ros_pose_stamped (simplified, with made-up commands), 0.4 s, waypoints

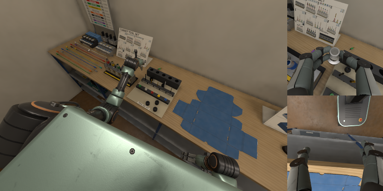R 227 -258 47, 1 0 -100, 1 100 0, 126, tips 0 -75 146, 12 74 147, -12 74 147. L 718 334 233, 83 17 -53, 26 -96 9, 19, tips 0 17 145, 12 -18 146, -12 -20 147. Base. Head 24 57. Camera 118 30 737, 50 23 -84, 41 -91 0
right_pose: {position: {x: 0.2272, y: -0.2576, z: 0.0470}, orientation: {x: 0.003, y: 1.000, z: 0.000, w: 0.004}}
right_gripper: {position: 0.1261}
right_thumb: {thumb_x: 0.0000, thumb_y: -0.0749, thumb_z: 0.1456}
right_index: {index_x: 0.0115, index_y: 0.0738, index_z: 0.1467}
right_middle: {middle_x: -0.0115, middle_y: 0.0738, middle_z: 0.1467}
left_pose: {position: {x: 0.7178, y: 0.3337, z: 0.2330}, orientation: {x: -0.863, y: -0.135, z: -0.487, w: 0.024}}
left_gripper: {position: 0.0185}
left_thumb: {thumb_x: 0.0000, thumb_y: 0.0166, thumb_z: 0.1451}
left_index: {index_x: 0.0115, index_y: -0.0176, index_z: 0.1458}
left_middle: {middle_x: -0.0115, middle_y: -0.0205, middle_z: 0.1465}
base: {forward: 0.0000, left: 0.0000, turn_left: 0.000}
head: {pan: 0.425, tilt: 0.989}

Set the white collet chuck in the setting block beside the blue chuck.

right_pose: {position: {x: 0.2262, y: -0.2574, z: 0.0473}, orientation: {x: 0.003, y: 1.000, z: 0.000, w: 0.005}}
right_index: {index_x: 0.0115, index_y: 0.0736, index_z: 0.1468}
right_middle: {middle_x: -0.0115, middle_y: 0.0736, middle_z: 0.1468}
left_pose: {position: {x: 0.6554, y: 0.4131, z: 0.2263}, orientation: {x: -0.899, y: -0.060, z: -0.434, w: 0.019}}
left_gripper: {position: 0.0041}
left_thumb: {thumb_x: 0.0000, thumb_y: 0.0006, thumb_z: 0.1387}
left_index: {index_x: 0.0115, index_y: -0.0063, index_z: 0.1416}
left_middle: {middle_x: -0.0115, middle_y: -0.0070, middle_z: 0.1422}
head: {pan: 0.423, tilt: 0.989}
